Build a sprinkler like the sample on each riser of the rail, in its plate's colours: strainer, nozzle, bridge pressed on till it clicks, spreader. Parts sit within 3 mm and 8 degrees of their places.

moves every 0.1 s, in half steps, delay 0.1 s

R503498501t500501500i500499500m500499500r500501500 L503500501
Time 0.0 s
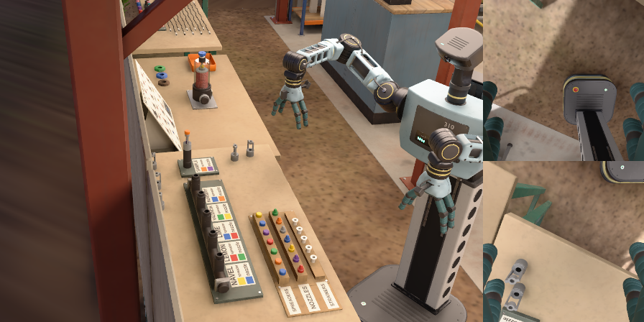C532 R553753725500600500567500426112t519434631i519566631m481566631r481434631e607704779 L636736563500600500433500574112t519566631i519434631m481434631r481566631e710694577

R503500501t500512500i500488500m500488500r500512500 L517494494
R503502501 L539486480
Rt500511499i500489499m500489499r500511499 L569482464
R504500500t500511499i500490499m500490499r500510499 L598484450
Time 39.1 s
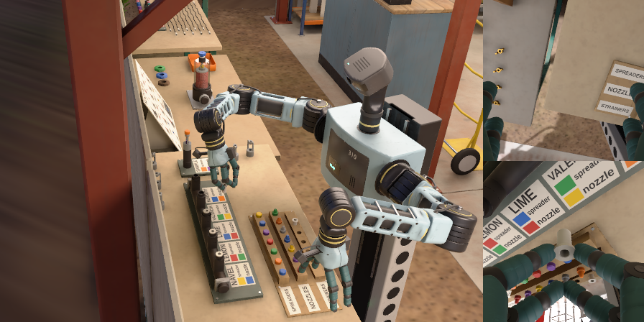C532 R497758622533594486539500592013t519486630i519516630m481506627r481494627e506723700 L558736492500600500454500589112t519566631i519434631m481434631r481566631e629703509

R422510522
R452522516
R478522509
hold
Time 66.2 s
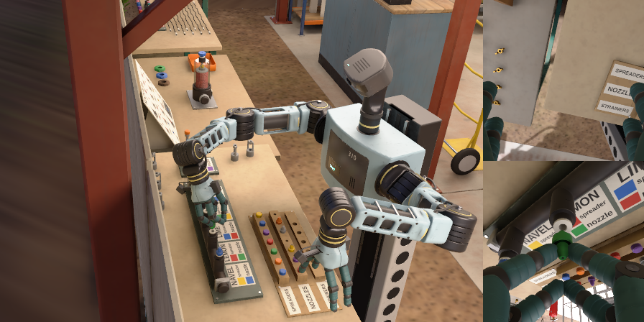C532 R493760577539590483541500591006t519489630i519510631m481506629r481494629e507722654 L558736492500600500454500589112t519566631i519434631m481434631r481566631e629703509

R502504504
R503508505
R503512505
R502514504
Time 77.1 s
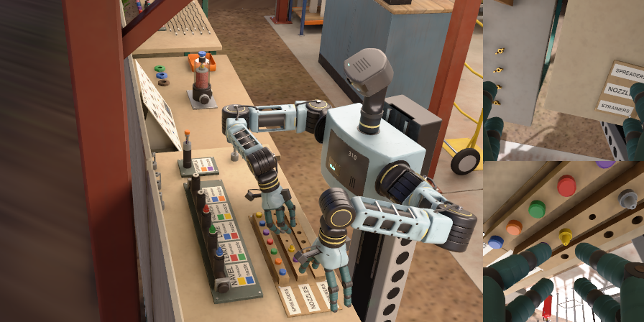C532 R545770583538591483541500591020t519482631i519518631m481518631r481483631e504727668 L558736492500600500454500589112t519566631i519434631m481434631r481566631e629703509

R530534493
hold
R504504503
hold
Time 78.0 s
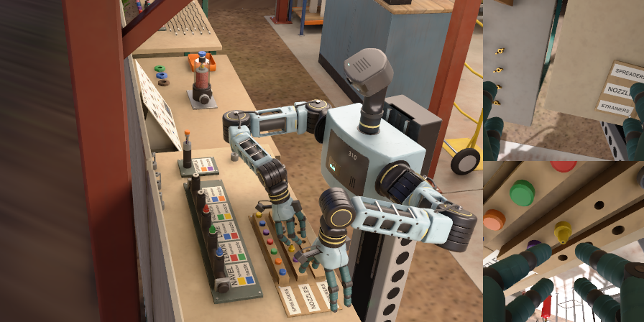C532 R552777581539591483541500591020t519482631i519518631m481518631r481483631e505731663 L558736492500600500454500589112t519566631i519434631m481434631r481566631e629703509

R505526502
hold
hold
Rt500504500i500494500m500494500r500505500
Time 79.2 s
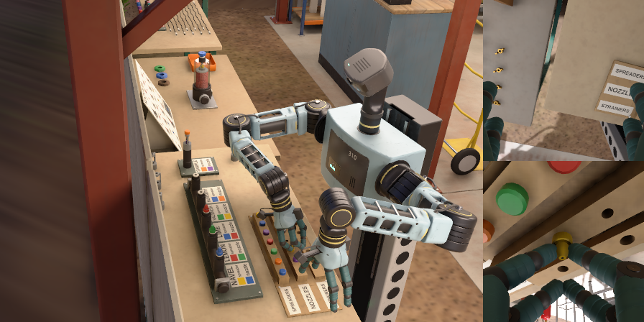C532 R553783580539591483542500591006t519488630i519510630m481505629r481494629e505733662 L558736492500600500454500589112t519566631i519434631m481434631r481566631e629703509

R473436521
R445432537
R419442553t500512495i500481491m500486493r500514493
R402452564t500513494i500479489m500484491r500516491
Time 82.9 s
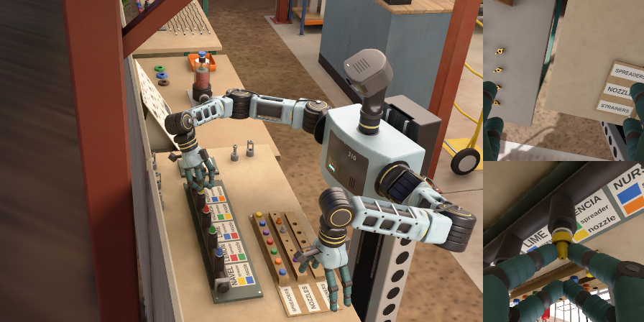C532 R481764626539591482542500591005t519489630i519510630m481505628r481494628e505726697 L558736492500600500454500589112t519566631i519434631m481434631r481566631e629704509

hold
Rt500511495i500483492m500487493r500513493
R501502502t500504499i500494498m500495498r500504498
Rt500499500i500501500m500501500r500499500
R501502502t500497500i500503500m500503500r500497500
Rt500496500i500503500m500504500r500497500
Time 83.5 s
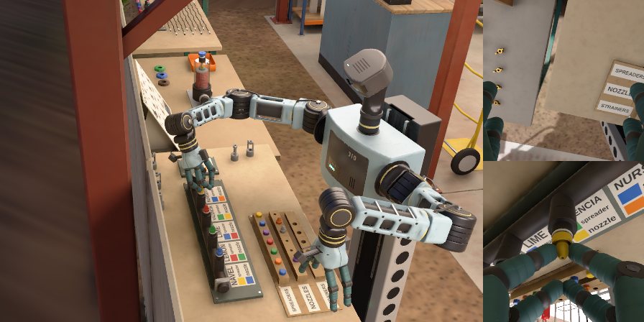C532 R481765626539591482542500591007t519488630i519511631m481506629r481493629e505726697 L558736492500600500454500589112t519566631i519434631m481434631r481566631e629704509

hold
R504498503t500499500i500503500m500505501r500496501
R512484501t500499500i500503500m500506501r500494501
R524470499t500499501i500503500m500506502r500494502
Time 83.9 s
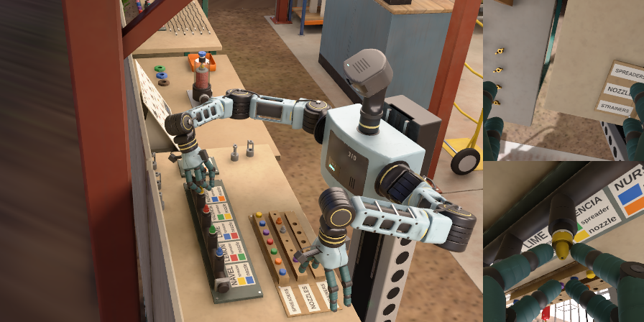C532 R481765626539591482542500591014t519484630i519514631m481510629r481490629e505726697 L558736492500600500454500589112t519566631i519434631m481434631r481566631e629704509

R556470491m500505501
R587482486m500504501r500497501
R617498482
R632510481
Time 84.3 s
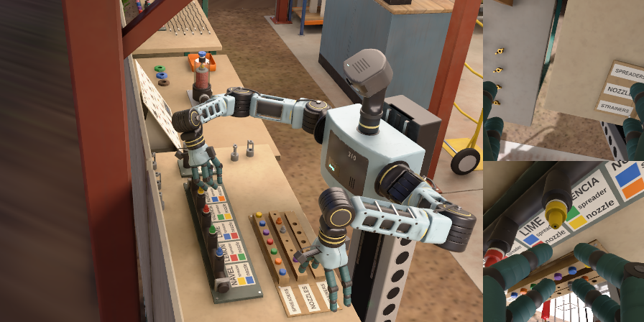C532 R489761624538591482542500591018t519483631i519517631m481516631r481484631e506725699 L558736492500600500454500589112t519566631i519434631m481434631r481566631e629704509

R637516479r500499500
R637522479
R637524479e501502502
R637526479
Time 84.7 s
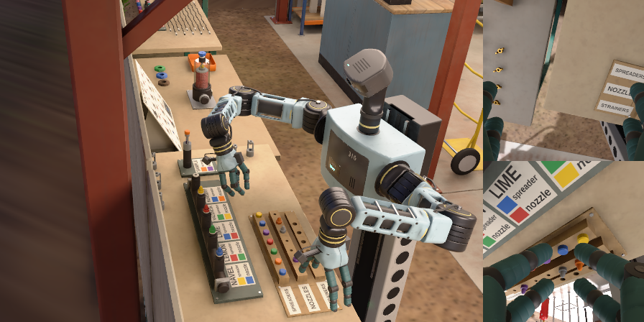C532 R511763620538591483542500591018t519483631i519517631m481517631r481483631e507727703 L558736492500600500454500589112t519566631i519434631m481434631r481566631e629704509

R636530480
R627538480
R601546482
R570548487
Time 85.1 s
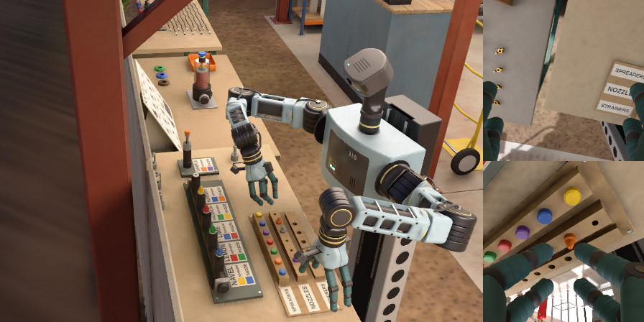C532 R533768616538591483542500591018t519483631i519517631m481517631r481483631e507727702 L558736492500600500454500589112t519566631i519434631m481434631r481566631e629703509

R537536494
hold
R505506502
hold
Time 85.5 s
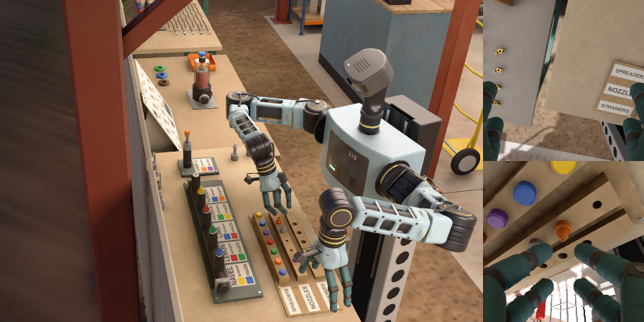C532 R542775614539591483541500591018t519483631i519517631m481517631r481483631e506730699 L558736492500600500454500589112t519566631i519434631m481434631r481566631e629703509

hold
R508516498
R515534494
R517544494
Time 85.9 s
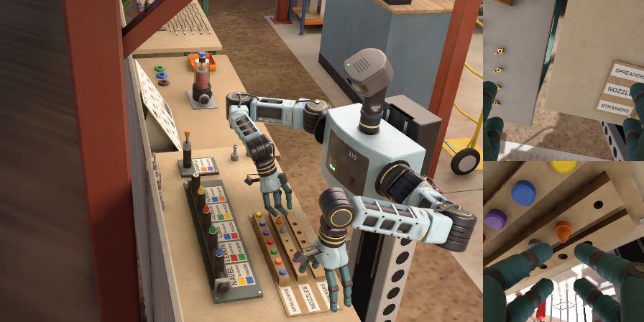C532 R543776614539591482542500591018t519483631i519517631m481517631r481483631e506731699 L558736492500600500454500589112t519566631i519434631m481434631r481566631e629703509

R512540496
R504526500
hold
hold
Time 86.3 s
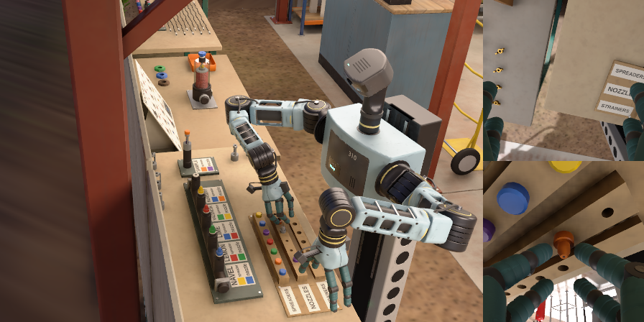C532 R545783613539590483541500591018t519483631i519517631m481517631r481483631e506734697 L558736492500600500454500589112t519566631i519434631m481434631r481566631e629703509

Rt500505500i500495500m500496500r500504500
hold
Rt500505500i500495500m500495500r500504500
Rt500503500i500496500m500496500r500504500
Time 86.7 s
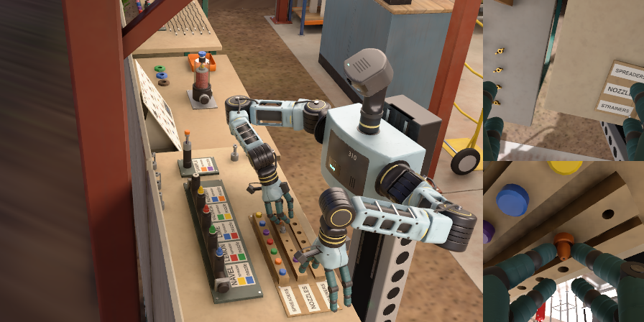C532 R545783613539591483541500591011t519487631i519514631m481514631r481486631e506734697 L558736492500600500454500589112t519566631i519434631m481434631r481566631e629703509

Rt500503499i500496499m500497499r500503499
Rt500505497i500491496m500494497r500507497
R501496502
R499476503500502500500t500507498i500489496m500493498r500507498
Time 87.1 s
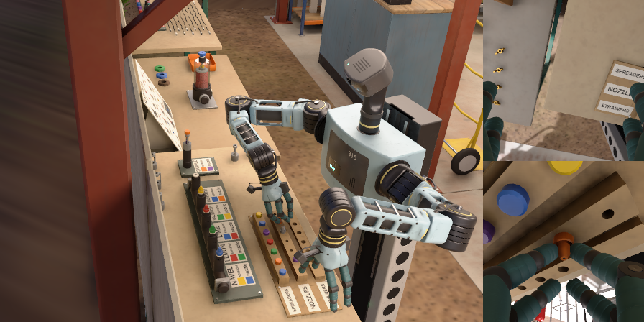C532 R545783613539591483542500591007t519489631i519512631m481509629r481491629e506734697 L558736492500600500454500589112t519566631i519434631m481434631r481566631e629703509

R494452505500506500500t500508498i500489496m500494498r500505498
R469434518500516500500r500505498
R440432533500526500500t500508497i500487495m500494498r500506498
R413438545500534500500t500509496i500485493m500492496r500508496
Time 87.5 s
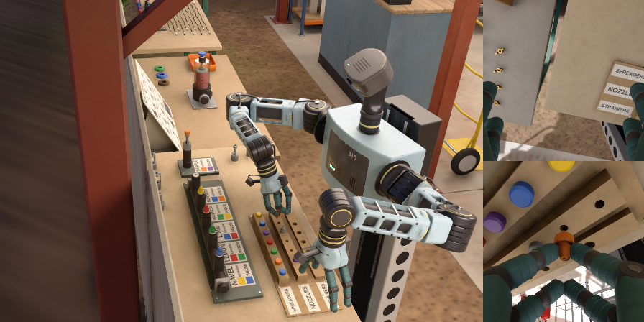C532 R542775614537591480546500589006t519490631i519512631m481506629r481494628e506731699 L558736492500600500454500589112t519566631i519434631m481434631r481566631e629703509

R400450551500540500500t500510496i500483493m500491496r500509496
R397460553500544500500t500511495i500482492m500489495r500510495
R399468552500546500500t500512495i500481491r500511495
R400472550500546500500t500513494i500480490m500488494r500512494
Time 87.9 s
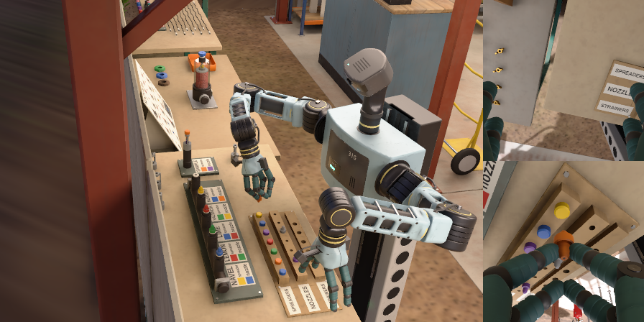C532 R525767622532590472566500575006t519490631i519512631m481506629r481494628e512727712 L558736492500600500454500589112t519566631i519434631m481434631r481566631e629703509

R401474549501546502500i500478489m500487493r500514493
R403476548501546502500t500514494m500486493
R403478548501546502500t500513494
R401478549500546500500
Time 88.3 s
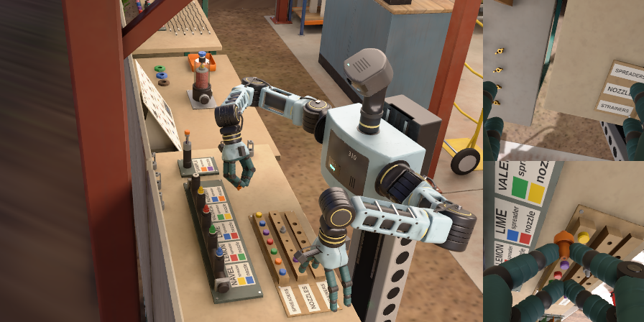C532 R508762630523590464584500555005t519490631i519512631m481505629r481495628e518726721 L558736492500600500454500589112t519566631i519434631m481434631r481566631e629703509

R399478552500546500500i500479489m500487493r500513493
R395480554501546502500
R392482556503544501500t500512495i500480490m500488494r500512494
R393486555501540502500e503494501
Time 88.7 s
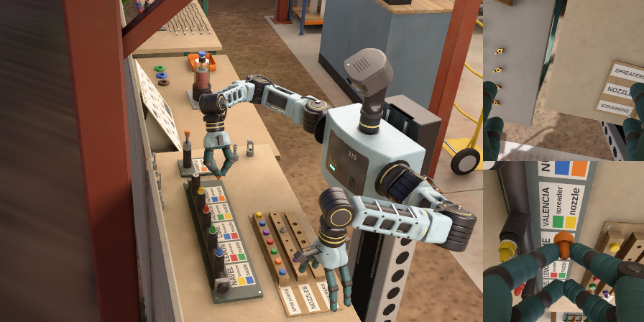C532 R490759639513590459595500530005t519490631i519512631m481505629r481494628e521725725 L558736492500600500454500589112t519566631i519434631m481434631r481566631e629703509

R400494551501534502500e500492496
R425508538501526502500
R455522526501516502500
R480520513
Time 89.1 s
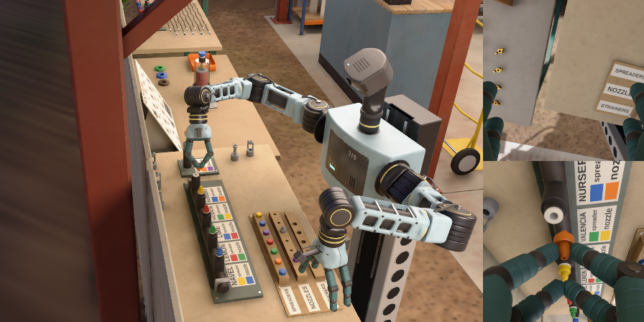C532 R474758647505590458599499512005t519490631i519511631m481505629r481494628e522724726 L558736492500600500454500589112t519566631i519434631m481434631r481566631e629703509

R494512505t500510496i500484493m500492496r500508496
Rt500506498i500489496m500497499r500503499
Rt500505498i500491496m500499499r500501499
hold
R502500499t500505498i500491496m500498499r500502499
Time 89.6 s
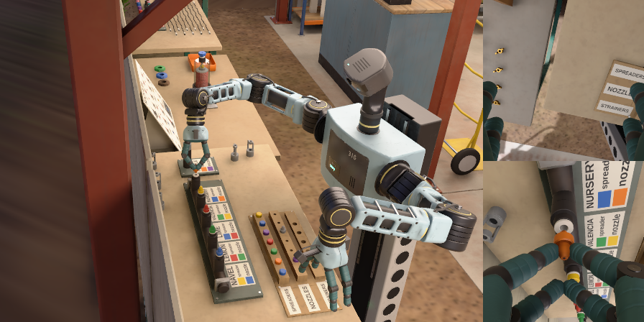C532 R472760648504591458600500510006t519489631i519512631m481507629r481493629e522725726 L558736492500600500454500589112t519566631i519434631m481434631r481566631e629703509

R502504499i500490496m500497499
R504508498t500507498i500488496m500496499r500504499
R504510498i500488495m500495498
R502512499m500496498
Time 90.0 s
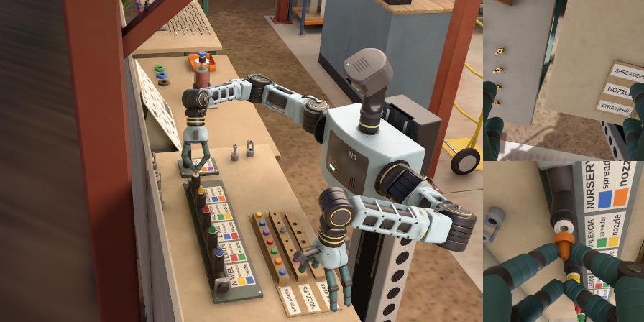C532 R472761648504591458600500510006t519489631i519512631m481506629r481493629e522725726 L558736492500600500454500589112t519566631i519434631m481434631r481566631e629703509

R503514501t500506498i500489496m500497499r500503499
R501516502t500505498i500491496m500499499r500502499
Rt500504498i500492497r500501500
Ri500493497m500501500r500499500
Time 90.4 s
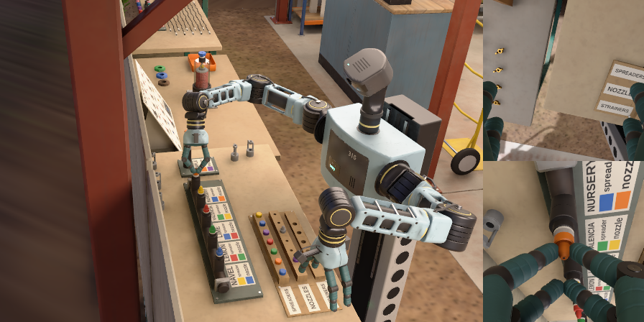C532 R472764648504591458600500510006t519489631i519512631m481507629r481493629e522725726 L558736492500600500454500589112t519566631i519434631m481434631r481566631e629703509

hold
Ri500492497m500499500r500501499
Rt500506498i500490496m500497499r500503499
R503500501t500505498i500492497
R503502501t500502500i500497499m500499500r500501500
R503504501t500499500i500501500m500502500r500498500
Rt500497500i500503500m500504500r500496500
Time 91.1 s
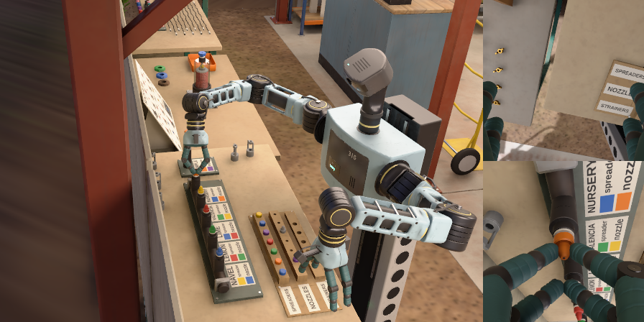C532 R472764648504591458600500510007t519489631i519512631m481507629r481493629e522726726 L558736492500600500454500589112t519566631i519434631m481434631r481566631e629703509

Rt500495500i500505500m500506500r500494500
Rt500494500i500505500m500507501r500493501
R500496500t500494500i500505500m500507502r500493502
R492476502500504500500t500487500i500512500m500515502r500485502
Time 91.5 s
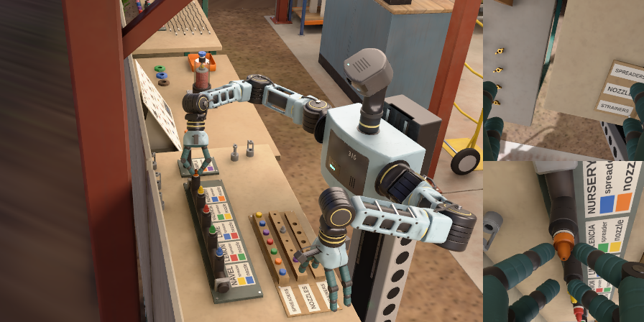C532 R472765648504591458600500510017t519484631i519517631m481512629r481488629e522726726 L558736492500600500454500589112t519566631i519434631m481434631r481566631e629703509

R479456507500508500500m500514501r500486501
R448454522500518500500
R417466540500528500500
R399484561500540500500
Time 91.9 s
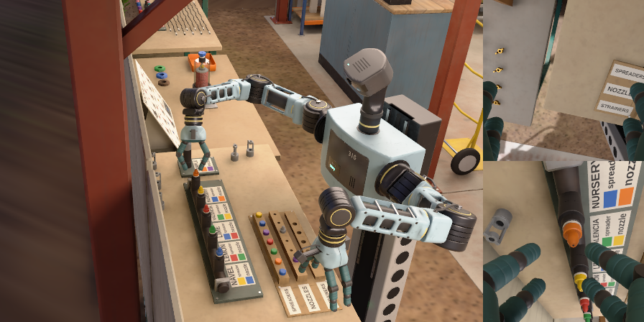C532 R468760649502591458600500505039t519472632i519527632m481526631r481474631e521725725 L558736492500600500454500589112t519566631i519434631m481434631r481566631e629703509

R395496576500546500500
R404506590501550502500
R414512596501550502500
R426516601501550502500
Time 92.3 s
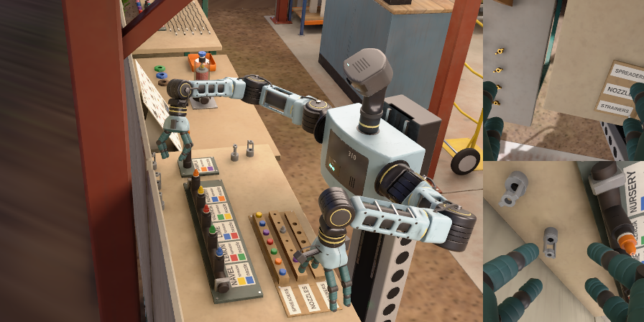C532 R451758660493590458598499481041t519471632i519529631m481528631r481472631e519725723 L558736492500600500454500589112t519566631i519434631m481434631r481566631e629703509

R435518605501550502500
R444522614501550502500
R450526622501550502500
R460534624501548502500
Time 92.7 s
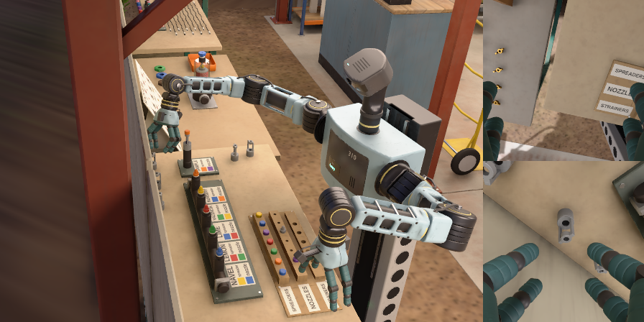C532 R439761678481590462589499454041t519471632i519529631m481528631r481472631e520725724 L558736492500600500454500589112t519566631i519434631m481434631r481566631e629703509

R470544617503542501500
R478554583503532501500
R481556546503522501500
R489542517
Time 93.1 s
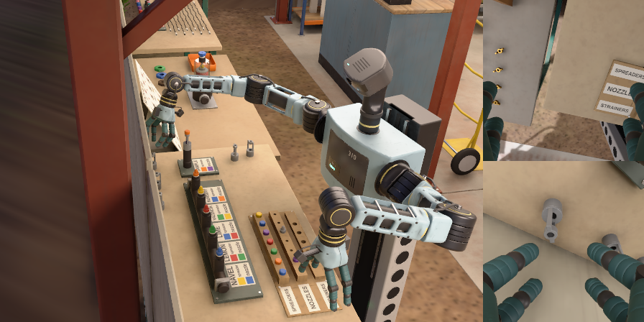C532 R432768697472591468575499434041t519471632i519529631m481528631r481472631e523726727 L558736492500600500454500589112t519566631i519434631m481434631r481566631e629703509

hold
hold
hold
hold
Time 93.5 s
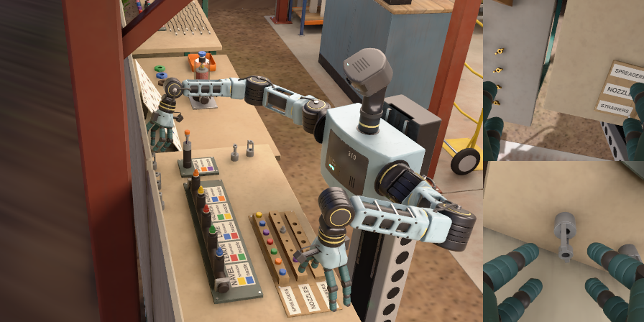C532 R430774700471591470571500430041t519471632i519529631m481528631r481472631e523727727 L558736492500600500454500589112t519566631i519434631m481434631r481566631e629703509

hold
hold
R503498496
R503498496
hold
